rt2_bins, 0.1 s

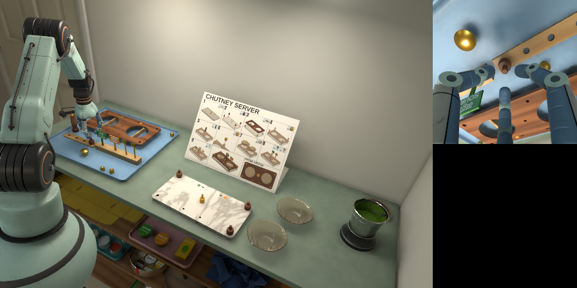R 449 330 70, 0 0 -100, 85 53 0, 33, tips 0 -24 146, 21 12 147, -21 12 147. Base. Camera -316 -653 831, 74 36 -56, 48 -88 7

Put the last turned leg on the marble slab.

0 128 128 126 128 128 128 197 128 128 128 128 128 128 128 128 128 128 128 128
